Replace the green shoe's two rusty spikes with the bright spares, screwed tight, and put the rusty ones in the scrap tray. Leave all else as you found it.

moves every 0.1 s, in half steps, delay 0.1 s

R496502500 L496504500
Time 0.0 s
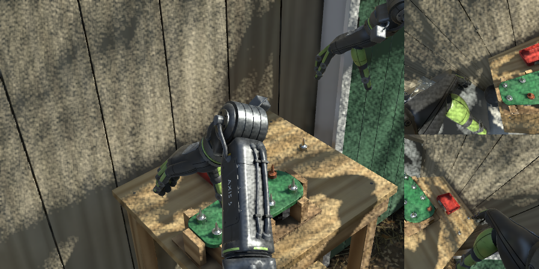C536 R572660517499600500416499554096t515488623i521606624m504606625r487607622l472604602e653656507 L488665432500600499584500446096t515512623i521394624m504394625r487393622l472396602e509657354

B504500500
B515500500
B528501500
B539501500
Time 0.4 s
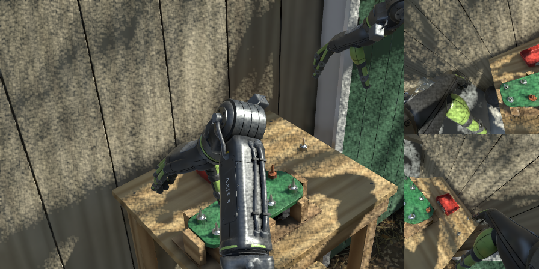C536 R570659519498600500416498554096t515488623i521606624m504606625r487607622l472604602e651656508 L486664434499600499584501446096t515512623i521394624m504394625r487393622l472396602e506657355

B546500500
B546499499
B540499499
B530499499
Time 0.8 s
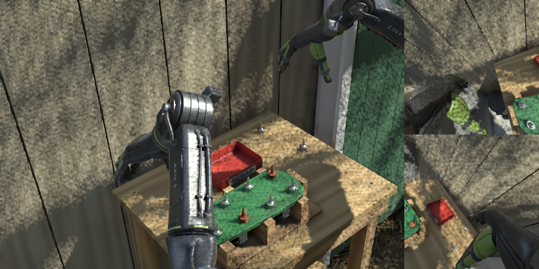C536 R550661531500600500416500554096t515488623i521606624m504606625r487607622l472604602e634656518 L467666446500600499584499446096t515512623i521394624m504394625r487393622l472396602e490658364

B517500500
L502498494
hold
hold
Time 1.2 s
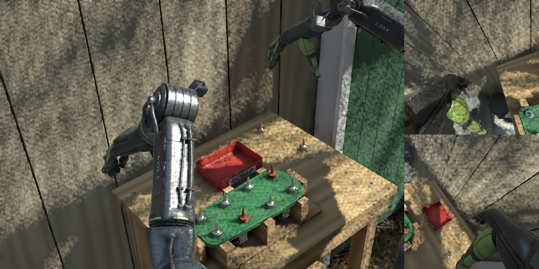C536 R546660533499600500416499554096t515488623i521606624m504606625r487607622l472604602e628656523 L463665448500600499584500446096t515512623i521394624m504394625r487393622l472396602e483657369

hold
hold
hold
hold
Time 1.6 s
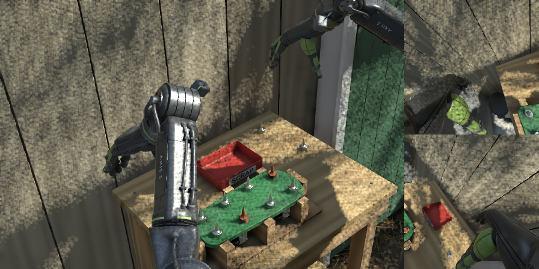C536 R547660533499600500416499554096t515488623i521606624m504606625r487607622l472604602e628656522 L463665448500600499584500446096t515512623i521394624m504394625r487393622l472396602e483657369

hold
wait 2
Rm500499500
Ri498500500m500488501r500494501l500499500
Ri496500500m500457488r500467498l502482507
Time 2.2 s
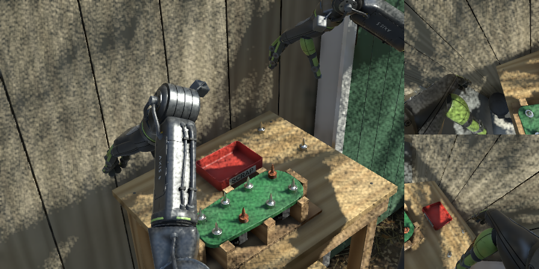C536 R546660533499600500416499554096t515488623i521606624m504606625r487607622l472604602e628656522 L463665448500600499584500446096t515512623i521394624m504394625r487393622l472396602e483657369

Ri495500500m502442464r502438474l505451500
Rm502456455r502445453l507438474
Ri498500500m502480465r503469452l505456455
Rl503484459
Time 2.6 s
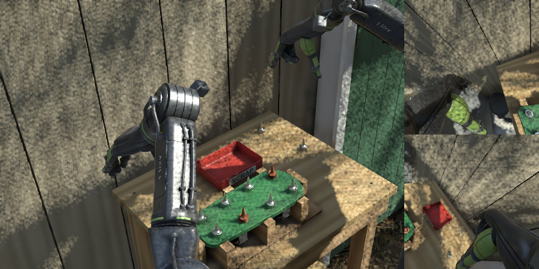C536 R546660533499600500416499554073t515488623i516605624m505548593r489546598l476555602e628656522 L463665448500600499584500446096t515512623i521394624m504394625r487393622l472396602e483657369

Rm500498493r500499491
Rm500500496r500500498
R496506496500502500500t500510501i500490501r500501496l500500497 L496504494
R492510492500506498500t500512501i500489501 L492504486
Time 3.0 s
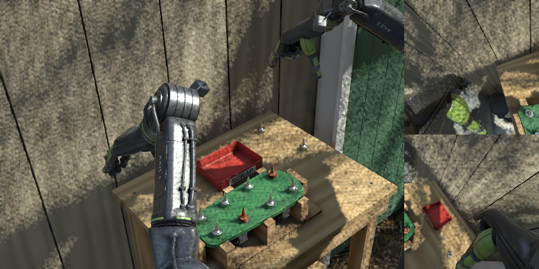C536 R546660533499600500416499554072t515488623i516605624m506543576r490539570l479539561e628656522 L463665448500600499584500446096t515512623i521394624m504394625r487393622l472396602e483657369

R490518484500514498500t500513501i500487500 L489504474
R487528476500520498500t500510497i499487490 L485504460
R485534472500524498500t500511490i500486484 L483504450
R485534470500526500500t501513483i501489484 L483504448
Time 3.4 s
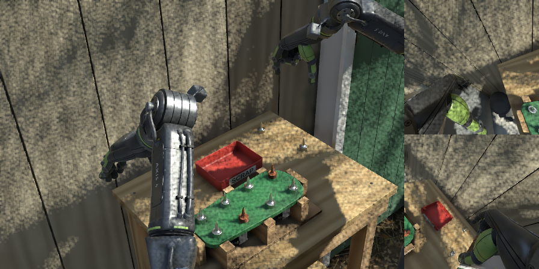C536 R545663531500600500420500560052t515501624i516591625m506544575r490540567l478539559e627657522 L462665444499600499584500446096t515512623i521394624m504394625r487393622l472396602e482658364

R485534470500526500500i502491491 L483504450
R485534470500526500500t501509491i501496497 L483502450
R485534470500526498500t500504497i500496500 L483502452
R487534472500526498500t500504499 L485504456
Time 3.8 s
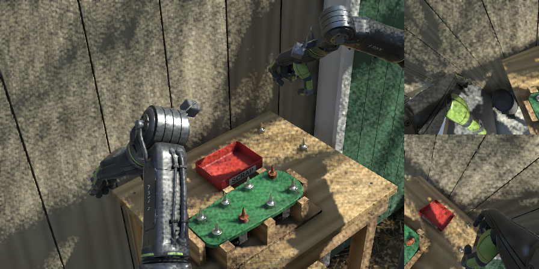C536 R543670524500600500433500575029t516515608i517575608m506544575r490540567l478539559e623657523 L459665433499600499584500446096t515512623i521394624m504394625r487393622l472396602e481660354

R487534472500526500500i500498499m500500499r500500499 L487504464
R485534470500526500500t500508498i501492497m500500497r500500497l501501498 L491504476
R485534470500526500500t500501499i500498499m500500499r500500499l501500500e476488497 L492504488
R485534470500526500500t500499500i500502501m500500501e476480495 L494504496
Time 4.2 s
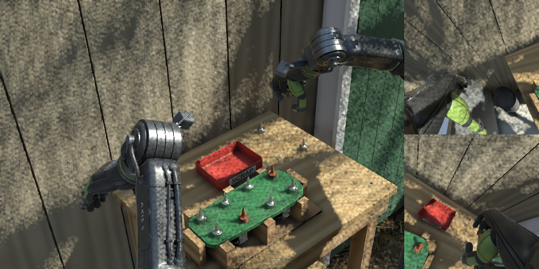C536 R540677518500600500450500586023t516520607i517572607m506544574r490540566l478539559e617658523 L456665424500600499584500446096t515512623i521394624m504394625r487393622l472396602e481662347

R487532472500526500500t500497501r500500501e476482495 L496502498
R485534470500524498500e472484495
R485534470500526498500e468480493
R485534470500526500500e468478491
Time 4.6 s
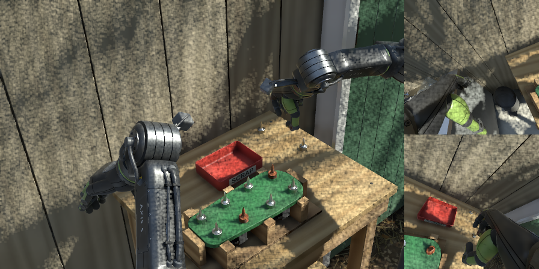C536 R538684511500600500468500595022t516521606i517572607m506544574r490540566l479539559e609654522 L456665423500600499584500446096t515512623i521394624m504394625r487393622l472396602e481662347

R485534470500526500500e468482491
R487534470500526500500e466484489
R485532470500526500500e464482487
R485534470500524500500e462482485
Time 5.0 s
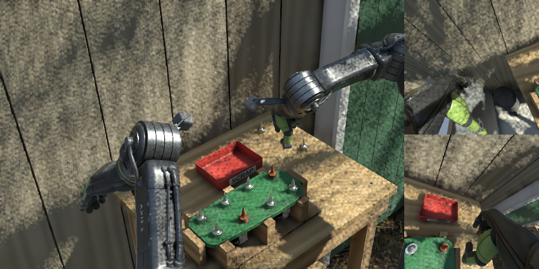C536 R535692504500600500490500599022t516521607i517573607m506544575r490540566l479539559e600650520 L456665423500600499584500446096t515512623i521394624m504394625r487393622l472396602e481662347

R485532472500524498500e464482485
R487530476500522498500e468480483
R488524480500518500500e476482485
R492516486500512500500e488486492
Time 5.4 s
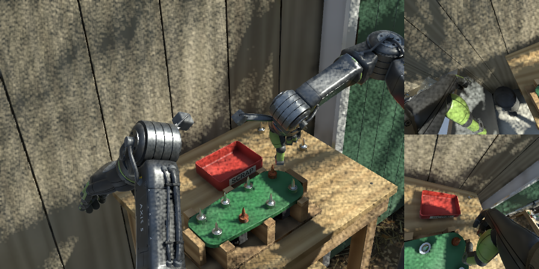C536 R532699498500600500508500600022t516521607i517573607m506544575r490540566l479539559e591646515 L456665423500600499584500446096t515512623i521394624m504394625r487393622l472396602e481662347

R496510492498506500500e498490496
R496506496
R496504498500500500500
hold
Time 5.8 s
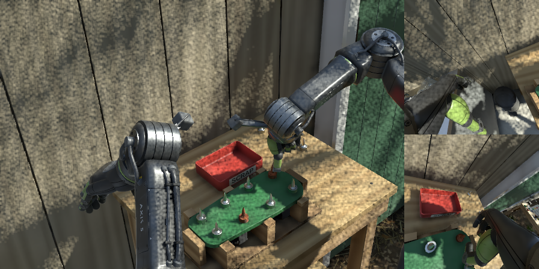C536 R532701496500600500514500599022t516521607i517573607m506544575r490540566l479539559e588643514 L456665423500600499584500446096t515512623i521394624m504394625r487393622l472396602e481662347

hold
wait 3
R496504500 L494506498
R494504500 L494508498
hold
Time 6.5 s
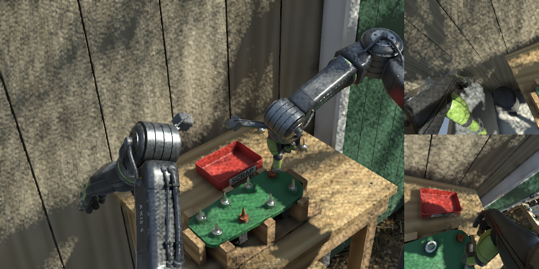C536 R531701496500600500514500599022t516521607i517573607m506544575r490540566l479539559e588644514 L456665423500600499584500446096t515512623i521394624m504394625r487393622l472396602e481662347

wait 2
R498504498
R498508498e506494500
R498512498e506490500
R498512498e504490498
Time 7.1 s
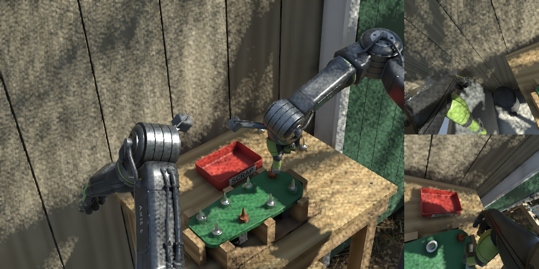C536 R531702496500600500514500599022t516521607i517573607m506544575r490540566l479539559e588643513 L456665423500600499584500446096t515512623i521394624m504394625r487393622l472396602e481662347

R498514500e506490498
R498514500e506490498
R498512498e504490498
R498512498e504490498
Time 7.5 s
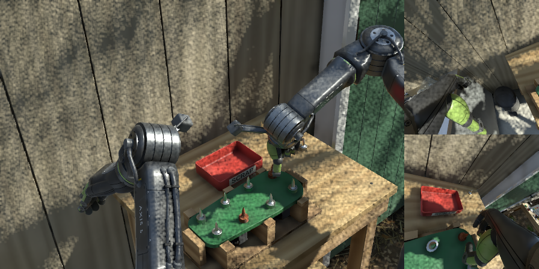C536 R531704496500600500514500599022t516521607i517573607m506544575r490540566l479539559e588641513 L456666423500600499584500446096t515512623i521394624m504394625r487393622l472396602e481662347

R498514500e504490498
R498514500e504490498
R496512498e504490498
R498512498e502490496
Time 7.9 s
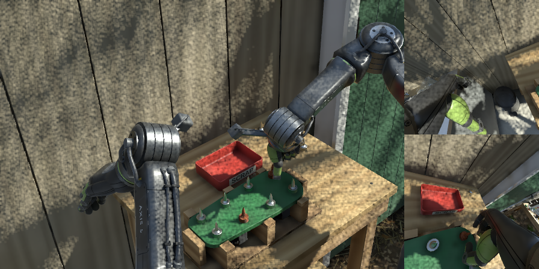C536 R532707495500600500514500599022t516521607i517573607m506544575r490540566l479539559e587639512 L456665423500600499584500446096t515512623i521394624m504394625r487393622l472396602e481662347

R498514500e504492498
R498514500e504498500
R496512500
R496512500
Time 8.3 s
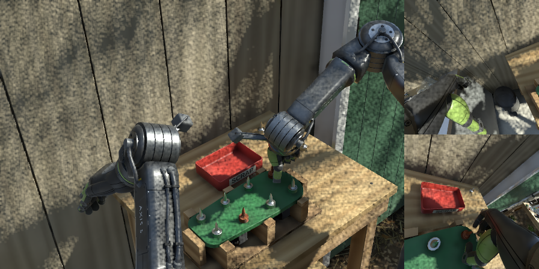C536 R532709495500600500514500599022t516521607i517573607m506544575r490540566l479539559e586638511 L456665423500600499584500446096t515512623i521394624m504394625r487393622l472396602e481662347

R498514500
R498514500
R496514500
R496514500
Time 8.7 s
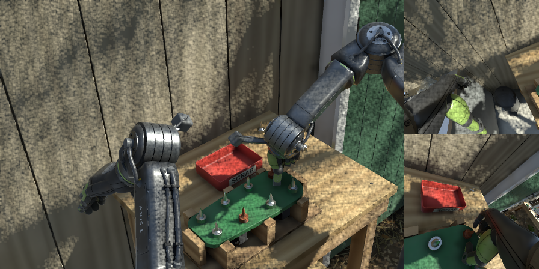C536 R532711495500600500514500599022t516521607i517573607m506544575r490540566l479539559e586639511 L456665423500600499584500446096t515512623i521394624m504394625r487393622l472396602e481662347

R498512498
R498512498
R498514500
R498502500
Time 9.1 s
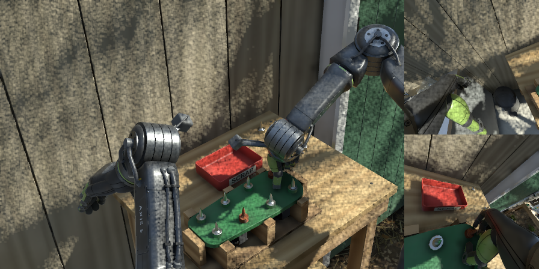C536 R532713495500600500514500599022t516521606i517573607m506544575r490540566l479539559e585640511 L456665423500600499584500446096t515512623i521394624m504394625r487393622l472396602e481662347

hold
R496502500i499500501
hold
hold
hold
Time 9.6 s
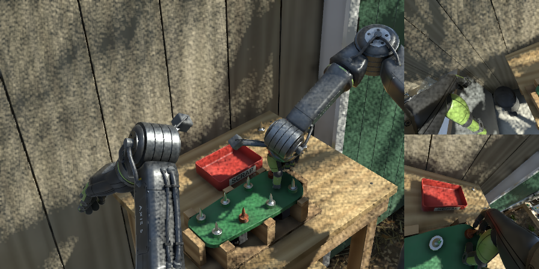C536 R532713496500600500514500599022t516521606i517573607m506544575r490540566l479539559e585640511 L456665423500600499584500446096t515512623i521394624m504394625r487393622l472396602e481662347

R492504498t501505500i501495500
R486504498
Ri501495500
Rt500502500i500495500
R498502500500498500500i500495500
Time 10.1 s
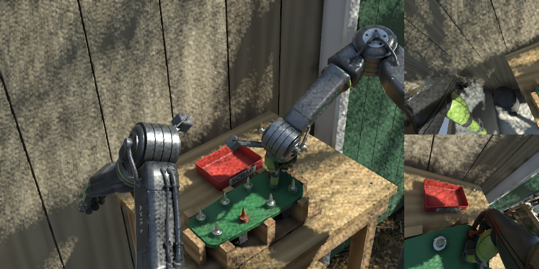C536 R530713495500600500514500599016t517525607i517568607m506544575r490540566l479539559e584640511 L456665423500600499584500446096t515512623i521394624m504394625r487393622l472396602e481662347

Rt500502500i500495500
R496502500500498500500t500503500i500495500
R496502500500496500500t500504500i500495500
R496502500500482500500t500504500i500501500
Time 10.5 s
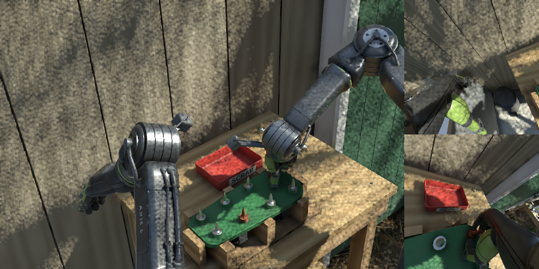C536 R530713495500600500513500599012t517527607i518564608m506544574r490540566l479539559e584640511 L456665423500600499584500446096t515512623i521394624m504394625r487393622l472396602e481662347

R498504498500468500500t500501500i500499500
R498504500500456500500t501508496i502490495m500500498r500500499l500501499
R496504502500446500500t502517491i504480489m500500497r500500497l500501498
R496504500498430500500t503521488i505478486m500500497l501500497
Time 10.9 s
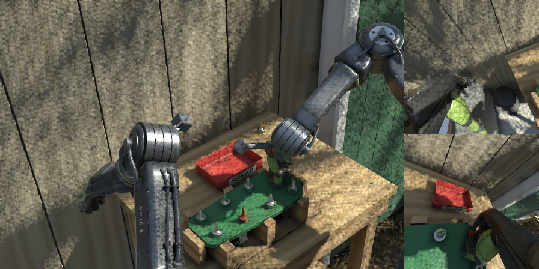C536 R530713495500600500491500600008t517530607i518562608m506544574r490540566l479539559e589640513 L456665423500600499584500446096t515512623i521394624m504394625r487393622l472396602e481662347

R496504500498416500500t501518491i504481489m500500497r500500497l501500497e589508530
R492504498498408500500t500520489i505479487m500500497r500500497
R492504496500408500500t498522487i505477484m500500497l500500498
R494504494500424500500t499523486i506476483m500500497r500500497l500500498
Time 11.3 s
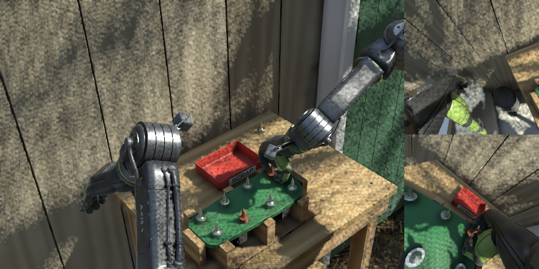C536 R530713497500600500437500577006t521531606i518562608m506544570r490540562l479539555e605642519 L456665423500600499584500446096t515512623i521394624m504394625r487393622l472396602e481662347

R494504494498446500500m500500497l500501498
R494504496498472500500m500500497r500501497l500501498
Rm500500497l500501498
R496504496500498500500
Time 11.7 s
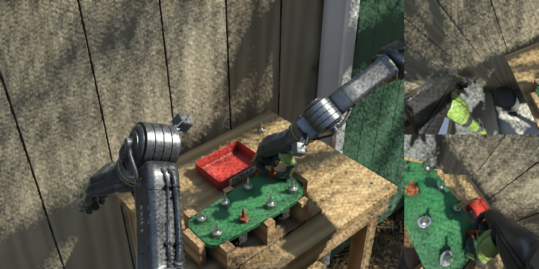C536 R530713496500600500411500545006t517531607i518562608m506544566r490540559l479540553e616646521 L456665423500600499584500446096t515512623i521394624m504394625r487393622l472396602e481662347

Rm500501498r500501498l500501499
hold
R496502498500500500500
Ri506475482m500500499r500501499
hold
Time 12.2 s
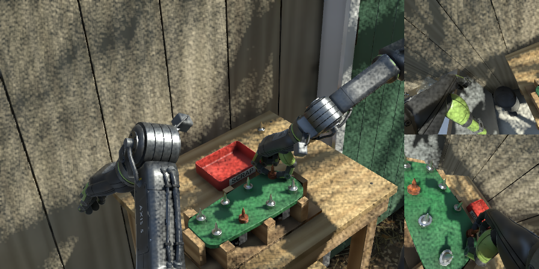C536 R530713496499600500410499543007t517531607i518562608m506545563r490541557l478541551e617646521 L456665423500600499584500446096t515512623i521394624m504394625r487393622l472396602e481662347

hold
R496502498500500500500
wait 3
Rt503523487i506476483r500501500
R496504498500504498500t501511494i503487493
R496504496498506496500t500499500i500499500r500499500
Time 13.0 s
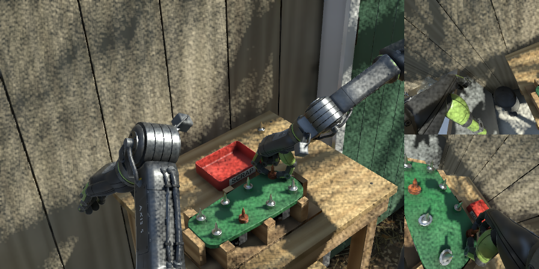C536 R530713496499600501410499543007t517531607i518562609m506545563r490543556l478541551e617646521 L456665423500600499584500446096t515512623i521394624m504394625r487393622l472396602e481662347

R496504496498506498500t500497500i500502500r500499500
R496504496498506498500t500495502i499505500
R500502502500504498500t500491500i499510499m500499503r500499502l500499501
R500496506i499510499m500499507r500499504l501497503
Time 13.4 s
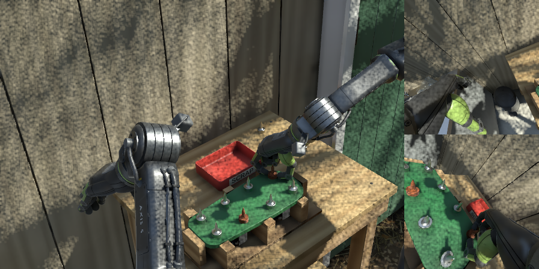C536 R530713496500600500411500546012t517527608i518565608m506545563r490542556l478541551e616646521 L456665423500600499584500446096t515512623i521394624m504394625r487393622l472396602e481662347

R500480506t500497498i499506499m500498507l501498505
R498462502t500500499i500501500m500500506r500499506
R498450500500502500500i500498500m500500505
R498448500500506500500r500500504l500500502
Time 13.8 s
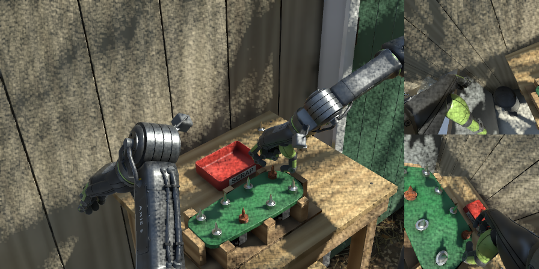C536 R530708497500600500411500546021t517522606i517573608m506543570r490541561l479539556e618644520 L456665423500600499584500446096t515512623i521394624m504394625r487393622l472396602e481662347

R496454500500512500500r500500502
R496468500500514500500m500500501r500500502l500500502
R496486500500510498500
Rl500500502
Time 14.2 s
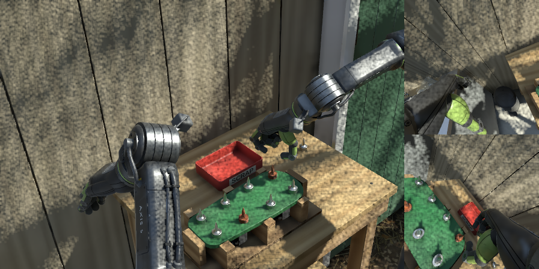C536 R530697497500600500415500553020t517522606i517571608m506543574r491540565l479539558e618640519 L456665423500600499584500446096t515512623i521394624m504394625r487393622l472396602e481662347

hold
R498502500
hold
Rt501498504i500503506m500500505
Rt501490513i501514515m499504522
Rt502477517i503526516m499527543
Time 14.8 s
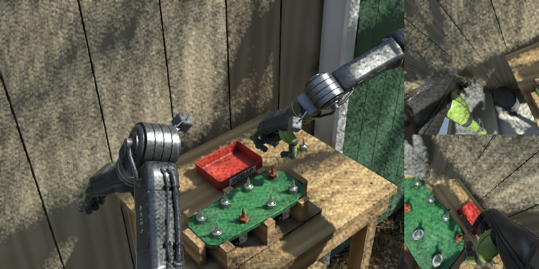C536 R530697497500600500416500554020t517522607i517572609m506543575r491540566l478539560e618640519 L456665423500600499584500446096t515512623i521394624m504394625r487393622l472396602e481662347

Rt498470512i504526510m500552544
Rt498476504i506518502m501556527
Rt497488500i505509499m501538508
Rt499495499i503503499m501518500
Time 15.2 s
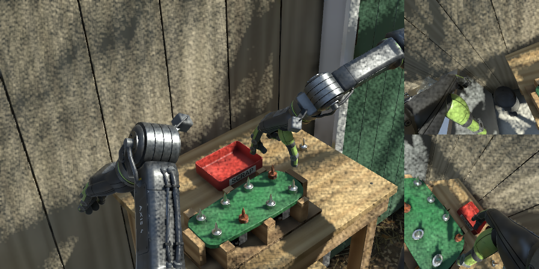C536 R530697497500600500416500554088t516492624i521603625m505589625r491540566l478539560e618640519 L456665423500600499584500446096t515512623i521394624m504394625r487393622l472396602e481662347

hold
R496502498500504500500t500506501i500495501m500494500
R498502498500520500500t500513501i500485501m500488500e492486494
R498504496500542500500t500514501i500486501m500488500
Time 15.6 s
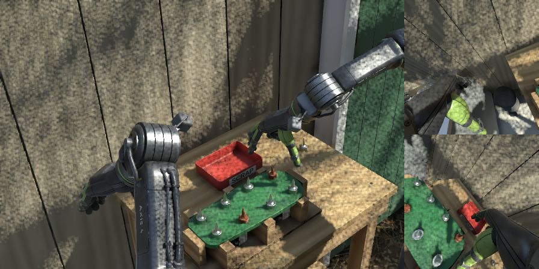C536 R530697497500600500417500555096t515489623i524604625m506605625r491540566l478539560e617640519 L456665423500600499584500446096t515512623i521394624m504394625r487393622l472396602e481662347

R498502494500572500500t500512500i500489500m500488500
R498502494502596498500t499512500i500489500m500488500e415458470
R496502494502606498500t499513500i500489500m500488500
R496502494502608498500t500513500i500489500m500488500
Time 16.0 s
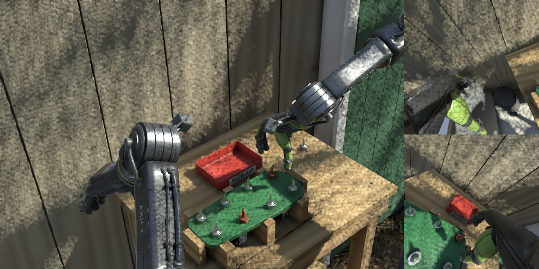C536 R531697496500600499454500589066t515506624i523587626m506588625r491540566l478539560e604632514 L456665423500600499584500446096t515512623i521394624m504394625r487393622l472396602e481662347

R496502494502608498500t500511500i500489500m500488500e417486460
R496502494502608498500t500508500i500495500m500495500e427488458
R494502494500608498500t500502500i500495500m500495500e441484457
R492502496500608500500t500503500i500497500m500497500
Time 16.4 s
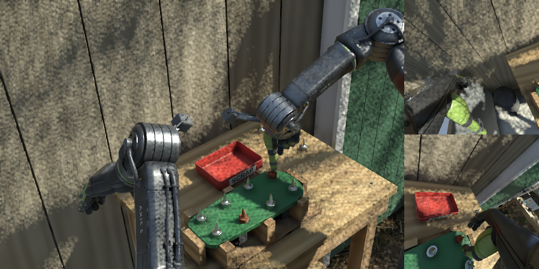C536 R530697495500600500524500597040t515519624i524574626m506575625r491540566l478539560e585629505 L456665423500600499584500446096t515512623i521394624m504394625r487393622l472396602e481662347

R492502498502608500500t501509498i500493498m500494498r500500499l501500499e462510479
R494504498500606498500t500502500i500499500m500498500r499500500l501500500e472516489
R492502498500606500500
R492502500502606500500r500500501
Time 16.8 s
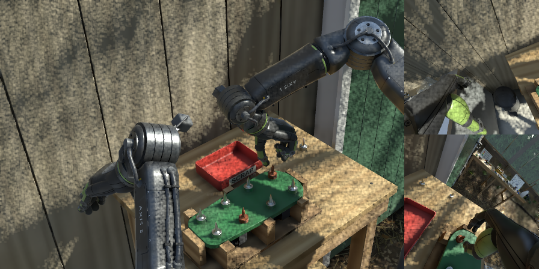C536 R530697494500600500592500539028t515526624i523569625m506570624r490540565l479539559e574630499 L456665423500600499584500446096t515512623i521394624m504394625r487393622l472396602e481662347

R494502502500608498500
R496504502500606500500
R496508502502606500500
R496514500500608500500
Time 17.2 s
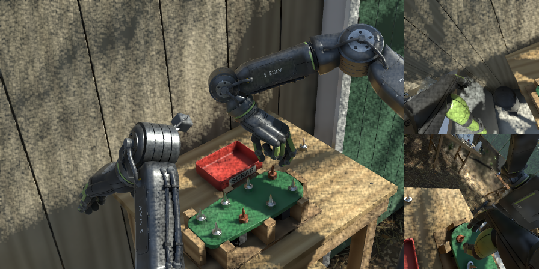C536 R529697494500600500592500460032t515523625i524571626m506571625r490540566l479539560e575635502 L456665423500600499584500446096t515512623i521394624m504394625r487393622l472396602e481662347

R496524500500608500500e567518550
R498530500500606498500e583530556
R498532500500606500500e597534556
R498532500502606500500e603522544
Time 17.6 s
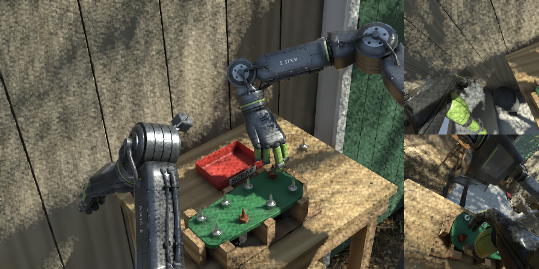C536 R529701495501600500533500405033t515523625i524571626m506571625r490540566l479539560e587640512 L456665423500600499584500446096t515512623i521394624m504394625r487393622l472396602e481662347

R500530498502598500500e599520534
R498524496500586502500e587516524
R496516498500562502500
R498510500500538500500
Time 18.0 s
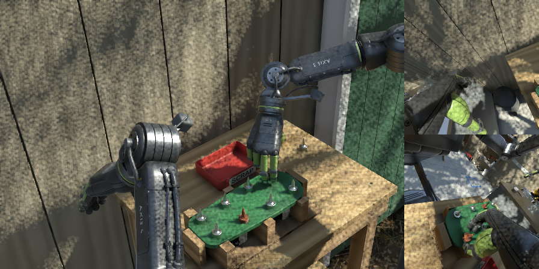C536 R529707495501600500461500408033t515523625i524571626m506571625r490540566l479539560e606644519 L456665423500600499584500446096t515512623i521394624m504394625r487393622l472396602e481662347

R498508498500516500500
hold
hold
hold
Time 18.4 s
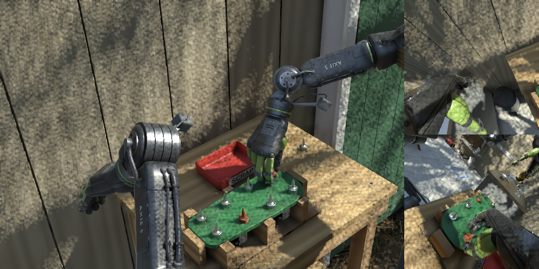C536 R529708495500600499445500416033t515523625i524571626m506571625r490540566l479539560e610644520 L456665423500600499584500446096t515512623i521394624m504394625r487393622l472396602e481662347

Rt500512500i500488500m500488500
R498504502t501507499i500496499m500497499r500500499l500500499
R498504502500498500500t500504500i500495500m500496500r499500500l499500500
R498504500500496500500t500505499i500497499m500498499l500501500
R496502498502488500500t501514496i499491498m500492498r500501498l500500499
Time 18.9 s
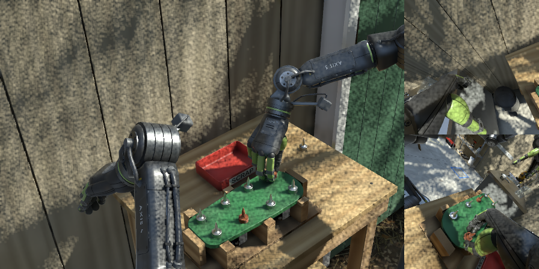C536 R529708495500600500446500416021t515528624i524565625m506565625r490540566l479539559e610644520 L456665423500600499584500446096t515512623i521394624m504394625r487393622l472396602e481662347

R496502498500474500500t502523492i498488496m500488495r500500497l501500497
R496502498500454500500t502525491i498488496m499489496l501500497
R498502498500430500500m499491496r500500497
R498502498500414500500r500500497l501501498
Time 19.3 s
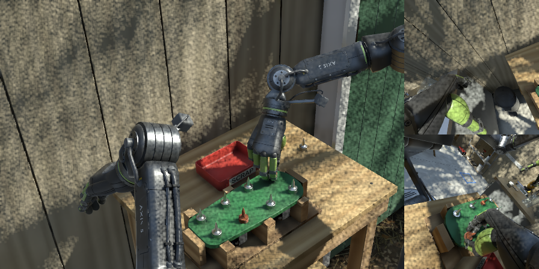C536 R529709495500600500464500407014t516531624i523561625m506560624r490540563l479539557e606645520 L456665423500600499584500446096t515512623i521394624m504394625r487393622l472396602e481662347

R498504498500408500500i498488496l501500498
R498504498500406500500r500500497l500500498
R498504498500408498500
R498504500500408498500r500501497l500500498
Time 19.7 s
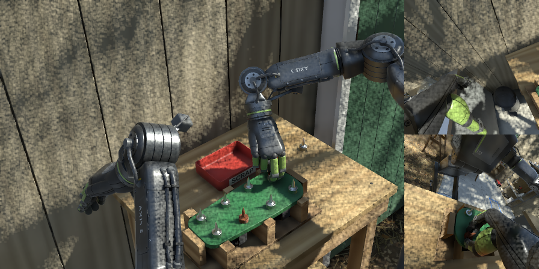C536 R529709495499600500529500404013t516532624i523561625m505559624r490540560l479540555e590648516 L456665423500600499584500446096t515512623i521394624m504394625r487393622l472396602e481662347

R500504500500408500500
R500504500500408500500t501523491r500501498l500501498
R498504502500408498500
R498504502500408498500
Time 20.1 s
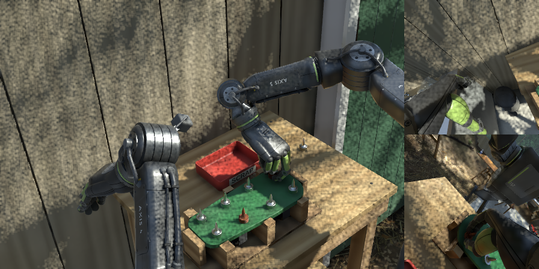C536 R529709495499600500584500445013t516532624i523561625m505559624r490541558l479540553e577649510 L456665423500600499584500446096t515512623i521394624m504394625r487393622l472396602e481662347

R498504502500410500500r500501499l500501499
R498502502500410500500
R498502502500410500500
R496504502500410500500t500516495i499491497m501495498r499501499l500501499
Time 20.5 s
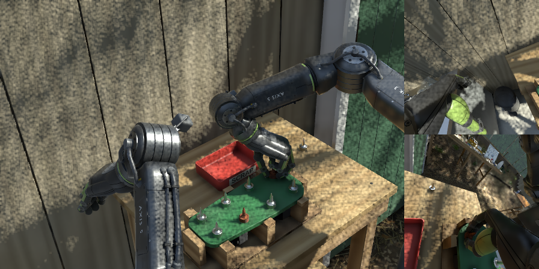C536 R530709495500600500599500511013t516532624i523561625m505560624r490542556l478541551e573647506 L456665423500600499584500446096t515512623i521394624m504394625r487393622l472396602e481662347

R496504502500410500500t500518494i499490497m501494498
R496504502500410500500t500520493i498489496m500493497
R496504502500410500500t501523491i498488495m500491496r500501500
R496504502498410500500
